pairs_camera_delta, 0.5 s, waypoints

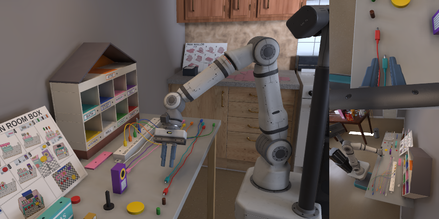R 9 191 1019, -12 96 -24, -97 -6 25, 19. Base. Camera 562, -3 -95 -31

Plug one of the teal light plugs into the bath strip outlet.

position x=+1 y=+48 z=+15 rotation rx=-1.6 ry=+4.1 rz=+0.7 | base forward=+0 left=+0 turn_left=+0.0
